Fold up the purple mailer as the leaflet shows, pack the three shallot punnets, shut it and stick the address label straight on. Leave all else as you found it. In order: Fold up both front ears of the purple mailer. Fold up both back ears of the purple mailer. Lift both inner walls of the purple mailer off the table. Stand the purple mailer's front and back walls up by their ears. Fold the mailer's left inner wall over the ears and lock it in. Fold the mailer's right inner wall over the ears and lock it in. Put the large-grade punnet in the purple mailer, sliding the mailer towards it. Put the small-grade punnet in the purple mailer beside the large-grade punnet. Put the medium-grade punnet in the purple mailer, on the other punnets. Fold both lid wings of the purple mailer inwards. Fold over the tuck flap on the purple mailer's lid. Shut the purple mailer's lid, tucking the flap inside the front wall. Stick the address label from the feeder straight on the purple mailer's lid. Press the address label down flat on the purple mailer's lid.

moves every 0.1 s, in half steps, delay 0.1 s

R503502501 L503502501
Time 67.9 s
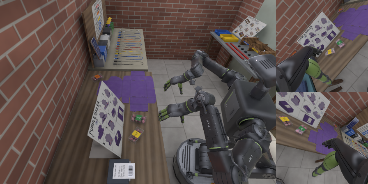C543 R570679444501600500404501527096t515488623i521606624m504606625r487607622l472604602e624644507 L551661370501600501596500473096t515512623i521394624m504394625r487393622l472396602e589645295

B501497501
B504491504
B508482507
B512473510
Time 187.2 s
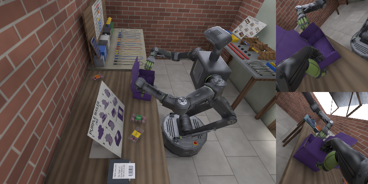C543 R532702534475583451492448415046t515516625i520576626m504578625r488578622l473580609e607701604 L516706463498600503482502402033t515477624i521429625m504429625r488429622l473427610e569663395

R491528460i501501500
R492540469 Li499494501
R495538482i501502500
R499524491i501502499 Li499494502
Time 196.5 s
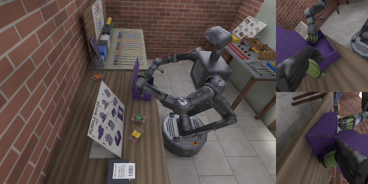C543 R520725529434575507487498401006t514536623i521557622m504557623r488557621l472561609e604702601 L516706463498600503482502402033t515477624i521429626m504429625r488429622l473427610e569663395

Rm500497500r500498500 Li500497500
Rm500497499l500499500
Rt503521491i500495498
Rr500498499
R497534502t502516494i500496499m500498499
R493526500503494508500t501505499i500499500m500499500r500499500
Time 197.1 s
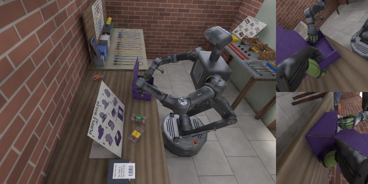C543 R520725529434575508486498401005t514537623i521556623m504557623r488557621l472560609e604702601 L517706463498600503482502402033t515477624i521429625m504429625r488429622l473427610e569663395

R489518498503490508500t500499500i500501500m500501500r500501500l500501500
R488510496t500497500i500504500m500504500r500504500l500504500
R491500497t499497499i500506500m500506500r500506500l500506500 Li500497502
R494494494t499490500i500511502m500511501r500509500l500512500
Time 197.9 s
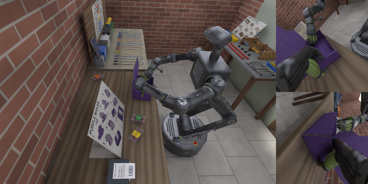C543 R519722527432573506491499400033t515521624i521569625m504570624r488570621l472573610e602701601 L516706463498600503482502402033t515477624i521429626m504429625r488429622l473427610e569663395

hold
R499502498i500501500 L500520496t500506500i499490500m500494500r500493500l500493500
L501492494t500517500i499476499m500484500r500487500l500483499
L500464493i499474499m500484500r500487500e501470497
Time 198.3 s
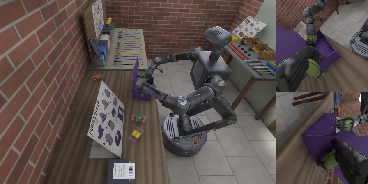C543 R518722527432573506491499400032t515523625i521570626m504570625r488572621l472573610e602701601 L516706462499600501482501402048t515484624i521419626m504422625r488423622l472419610e569662395

L499452477499500506500t500511500i500486499r500489500
L500464455501502509500i500502500
L498486430503502512500i501507500l500499500
L496504412503502515500
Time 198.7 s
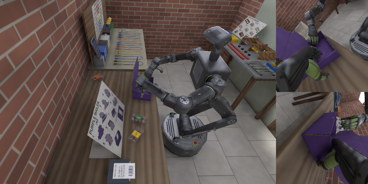C543 R518722527432573506491499400032t515523625i521571626m504570625r488572621l472573610e602701601 L516698456494600502481501402070t515495624i521408625m504412625r488412622l472410609e573659389

L498512404503502515500i500502500
L499514406503502515500e542502451
L496512405504502517500
L494512406504502517500
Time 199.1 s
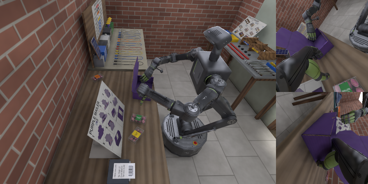C543 R518723527432573506491499400032t515523625i521571626m504570625r488572621l472573610e602701601 L514700435482598504479500402068t515495624i521411625m504412625r488412622l472409609e583660378

L496512405504502517500
L496512412503502515500
L500508448501502509500
L500504486
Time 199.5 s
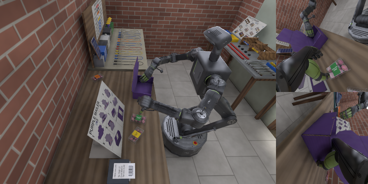C543 R518722527432573506491499400032t515523625i521571626m504570625r488572621l472573610e602701601 L513702414470595507478500403068t515495624i521411625m504412625r488412622l472409609e590663372

L500502500
hold
Rt500505500i500495500m500495500r500496500l500495500 L501508502t500503500i500497500m500496500r500496500l500497499
R501502502t501509498i500495499m500498499r500494500 L497538502500502500500
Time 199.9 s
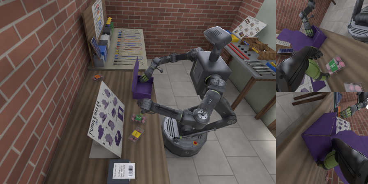C543 R518722527432573506491499400032t515523625i521570626m504570625r488571621l472573610e602701601 L513702414470595507478500403068t515495624i521411625m504412625r488412622l472409609e590663372

R499502506t500504500i500496500m500496500r500497500 L492570503t500503500e493518507
R497502507t501510498i500495499m500498500r500494500l500495500 L492580503500502500500
R499502506t501518495i499491498m500495499r500499500l500499500 L495572503
R500502507t502521493i499489497m501494498 L499564503
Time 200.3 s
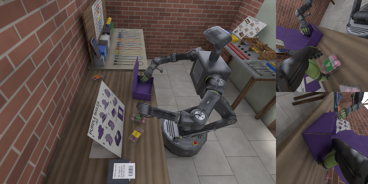C543 R518723528432573506491499400012t516536623i521562624m504565625r488564621l472566610e603701601 L511718415470595507476500403075t515498624i521409625m504408625r488408622l472407608e588668374

R499500506t499492502i500504501m500501501 L503552501
R499500503t499485503 L502530499
Rt498483503i501506501
Rt499494501i500502501m500501500 L501502502
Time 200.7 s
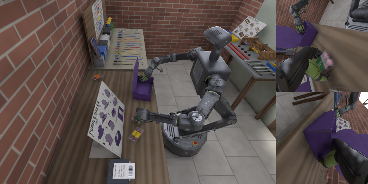C543 R517722529432573506491499400020t515529624i521565625m504565626r488566621l472568610e603700602 L511725415470595507476500403075t515498624i521409625m504408625r488408622l472407608e588671375

Rt500501500
Ri500499500
hold
R503502501
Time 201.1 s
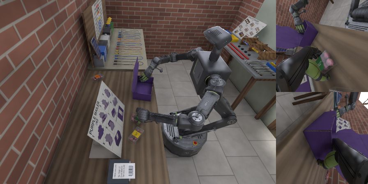C543 R518722529432573506491499400022t515528624i521565626m504566625r488566621l472568610e603700602 L511725415470595507476500403075t515498624i521409625m504408625r488408622l472407608e588671375

hold
Li500499500
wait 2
Rt500505500i500494500m500495500r500496500l500494500 Lt500494500i500506500m500505500r500504500l500504501
hold
Ri500494500m500495500r500496500l500494500 Li500506500m500505500r500504500l500505501
Rt500504500i500499500m500495500r500496500l500494500 Lt500495500i500506500m500505500r500504500l500507500
